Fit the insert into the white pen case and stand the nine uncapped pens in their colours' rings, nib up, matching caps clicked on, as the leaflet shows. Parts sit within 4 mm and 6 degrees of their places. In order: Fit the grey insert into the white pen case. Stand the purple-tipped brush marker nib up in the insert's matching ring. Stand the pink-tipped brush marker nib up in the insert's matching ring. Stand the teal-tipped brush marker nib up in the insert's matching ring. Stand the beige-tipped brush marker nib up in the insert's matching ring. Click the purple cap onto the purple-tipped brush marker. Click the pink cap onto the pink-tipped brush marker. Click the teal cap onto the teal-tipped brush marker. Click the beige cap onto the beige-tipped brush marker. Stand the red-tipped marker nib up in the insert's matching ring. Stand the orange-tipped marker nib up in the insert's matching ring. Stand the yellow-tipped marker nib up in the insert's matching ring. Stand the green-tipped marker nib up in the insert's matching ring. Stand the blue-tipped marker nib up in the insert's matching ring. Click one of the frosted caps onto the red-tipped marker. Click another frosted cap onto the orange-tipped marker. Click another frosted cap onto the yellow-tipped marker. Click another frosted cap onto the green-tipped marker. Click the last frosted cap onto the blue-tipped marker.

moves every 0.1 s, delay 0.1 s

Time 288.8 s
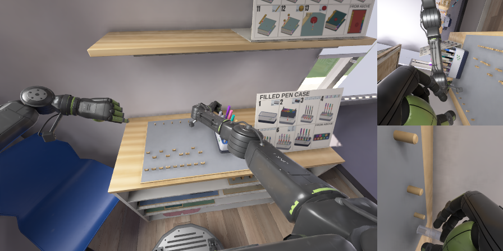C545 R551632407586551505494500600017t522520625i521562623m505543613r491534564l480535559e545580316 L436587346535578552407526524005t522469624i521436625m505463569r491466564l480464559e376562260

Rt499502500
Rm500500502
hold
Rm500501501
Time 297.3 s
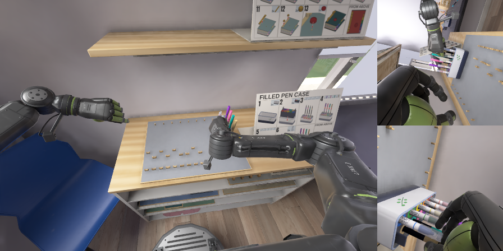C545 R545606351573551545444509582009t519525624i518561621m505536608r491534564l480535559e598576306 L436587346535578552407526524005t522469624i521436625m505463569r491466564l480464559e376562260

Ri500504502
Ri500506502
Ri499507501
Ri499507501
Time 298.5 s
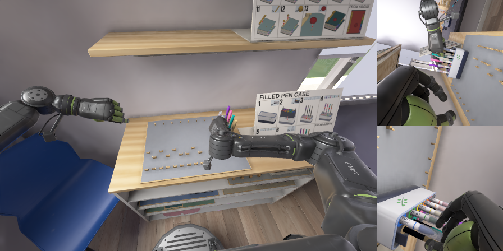C545 R544606351573551545444509582008t520527624i517563622m505536608r491534564l480535559e598576306 L436587346535578552407526524005t522469624i521436625m505463569r491466564l480464559e376562260

R492483494
R491472495499497503500i501501500
R496465498498492507500t499500500i502499501
R505463503497489510500i502496500
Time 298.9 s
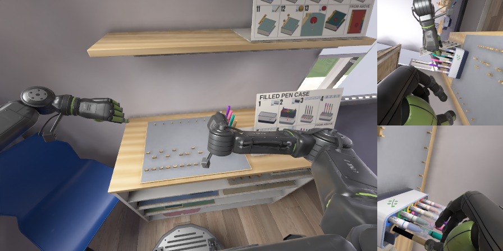C545 R542598349570554546441509580009t520527624i518564623m505536609r491534564l480535559e596574308 L436587346535578552407526524005t522469624i521436625m505463569r491466564l480464559e376562260

R512463507496487511500t499500500i502496500
R514466509496487511500t499500500i501496500e535474477
R512470508496489510500i501497500
R508479506498493508500
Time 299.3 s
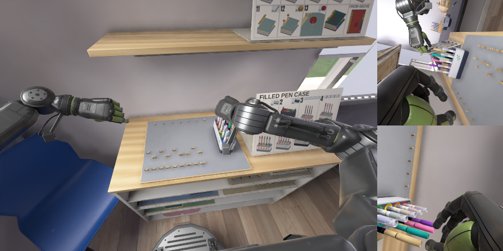C545 R545584353552566554426503568006t518527624i520559623m505537609r491534564l480535559e609564301 L436587346535578552407526524005t522469624i521436625m505463569r491466564l480464559e376562260

R503490502499497504500i500500501
hold
R500499499i500501501
Ri500502501
R498494497
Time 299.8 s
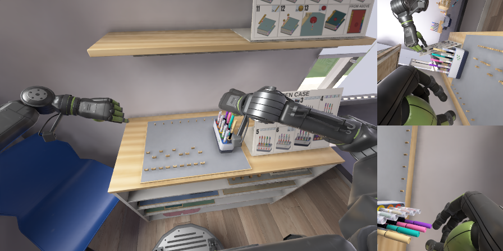C545 R546580354546570555423500564006t518527624i521559624m505537609r491534564l480535559e614561297 L436587346535578552407526524005t522469624i521436625m505463569r491466564l480464559e376562260

R494487493
R490480489
R488476488
R488477489
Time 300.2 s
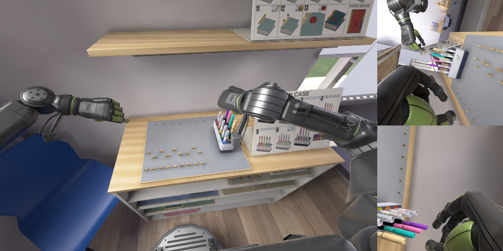C545 R543575352546570555423500564007t518527624i521561625m505537609r491534564l480535559e612559300 L436587346535578552407526524005t522469624i521436625m505463569r491466564l480464559e376562260

R491481490
R495488493
R498494497
hold
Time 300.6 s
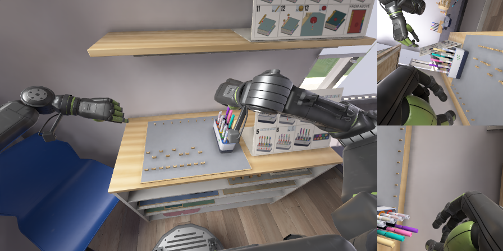C545 R539568348546570555423500564007t518527624i521561625m505537609r491534564l480535559e607556305 L436587346535578552407526524005t522469624i521436625m505463569r491466564l480464559e376562260

hold
hold
hold
hold
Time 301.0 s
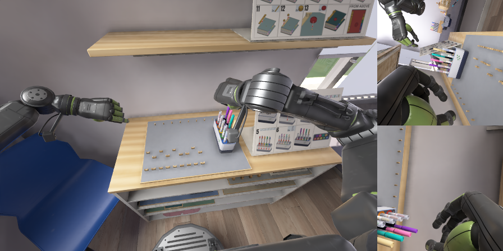C545 R539567348546570555423500564007t518527624i521561625m505537609r491534564l480535559e607556305 L436587346535578552407526524005t522469624i521436625m505463569r491466564l480464559e376562260

hold
hold
hold
hold
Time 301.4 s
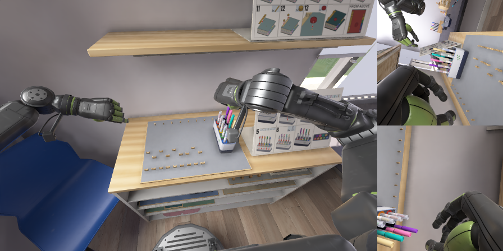C545 R539567348546570555423500564007t518527624i521561625m505537609r491534564l480535559e607556305 L436587346535578552407526524005t522469624i521436625m505463569r491466564l480464559e376562260

done
